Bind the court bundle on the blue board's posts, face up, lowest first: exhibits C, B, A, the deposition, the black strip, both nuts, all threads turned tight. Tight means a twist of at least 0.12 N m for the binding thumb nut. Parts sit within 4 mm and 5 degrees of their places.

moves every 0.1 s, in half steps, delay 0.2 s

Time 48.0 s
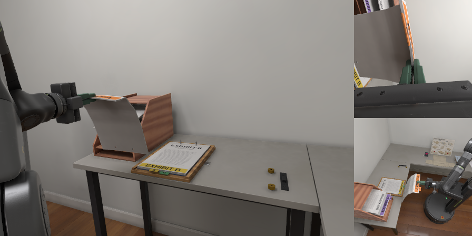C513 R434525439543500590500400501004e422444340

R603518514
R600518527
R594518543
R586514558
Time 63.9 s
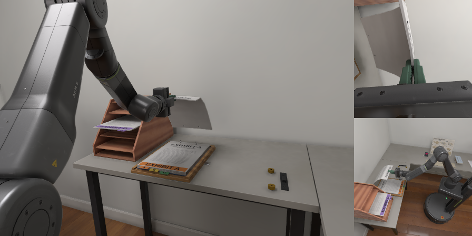C513 R492541497544500590500400500004e445469387

R482552466
R480548458
R478542449
R477544448
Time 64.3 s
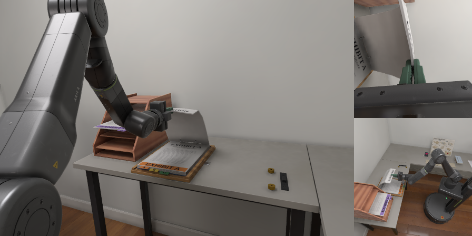C513 R488553490544500590500400500004e443473391

R478548452
R480552458
R483554461
R485554467
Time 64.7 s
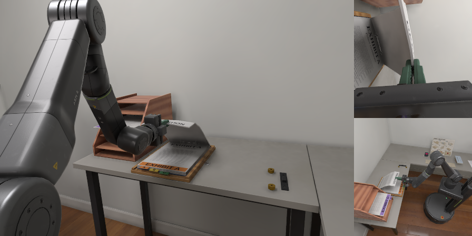C513 R484562481544500590500400500004e442476394

R487554470
R489550476
R491542479
R494528484
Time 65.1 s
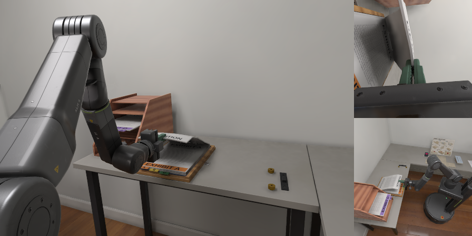C513 R480574474544499590500400499004e440484400

R496516486
R497510488
R495508489500500500500
R497510492497500502500
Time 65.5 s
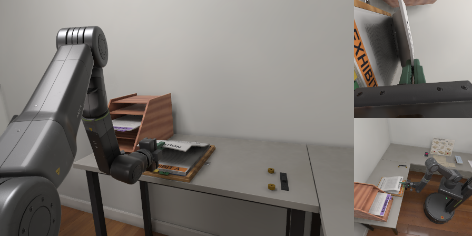C513 R479581471544500590500400500004e439489404

R498514494495500503500
R499524496491500504500
R497532495487500506500
R497536492486500507500
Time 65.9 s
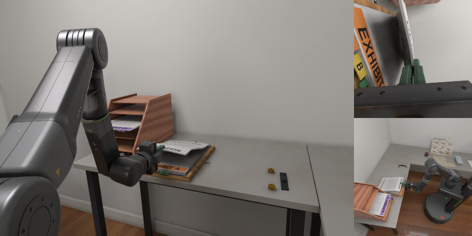C513 R479585470543506590502400505004e438491405

R496540491487500506500
R497538492487500506500
R497532492489500505500
R498516494
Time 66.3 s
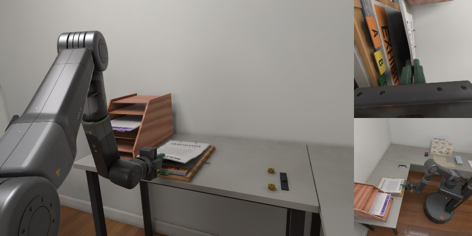C513 R478593469543516589507401514004e438492406

R499504496498500501500
hold
hold
R501498497500500500510
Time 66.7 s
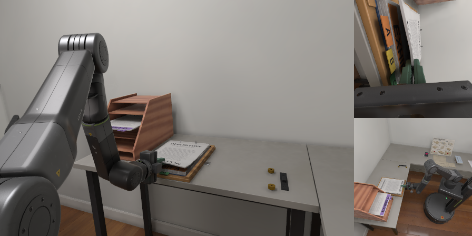C513 R478597469543520588509402518004e438493406

hold
hold
hold
hold
hold
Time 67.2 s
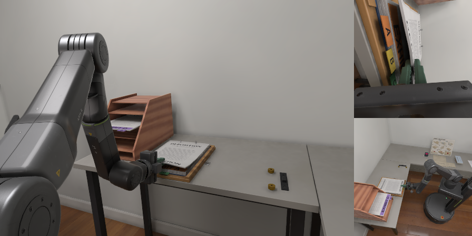C513 R478597469543521588509402519014e438493406

R495496489
R487494473
R478492452
R471492435
R472480429498500501515
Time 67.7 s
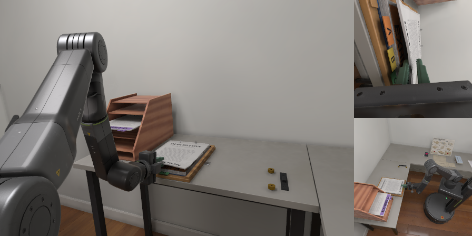C513 R476596466543521588509402519014e437492406

R478458435495500503500
R489434447493500504500
R503420465491500504500
R512414475491500504500
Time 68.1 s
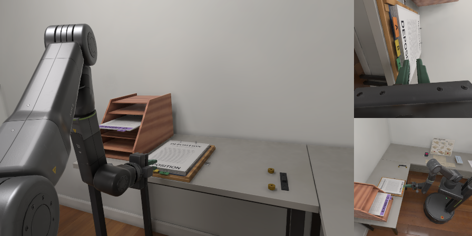C513 R471592452542523588510403520022e432486402

R513412477491500504500
R510422479491500504500
R508436483493500504500
R505456489495500503500
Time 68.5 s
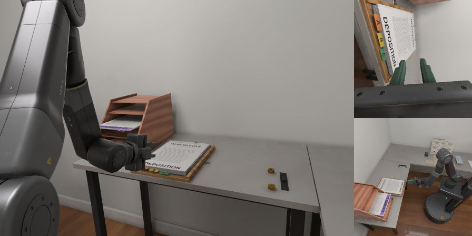C513 R472571446541531586513405528029e435460377

hold
R502496499
hold
hold
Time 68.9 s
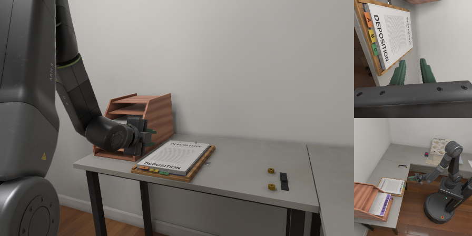C513 R473564444541535585515406531029e436455369

hold
hold
R502500499
hold
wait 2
